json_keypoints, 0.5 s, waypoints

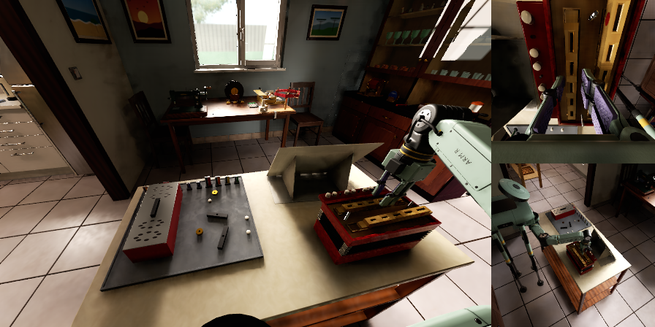R 547 -491 188, 0 5 -100, -100 -6 0, 29. Base. Camera 243 -12 571, 81 -11 -58, -13 -99 0
{"arm": {"points": [547.5, -497.0, 307.4, 572.0, -489.5, 187.6, 522.6, -492.5, 187.5]}, "base": [0.0, 0.0, 0.000]}

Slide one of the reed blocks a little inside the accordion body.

{"arm": {"points": [495.4, -499.0, 332.1, 520.2, -500.8, 212.1, 470.8, -503.3, 212.2]}}
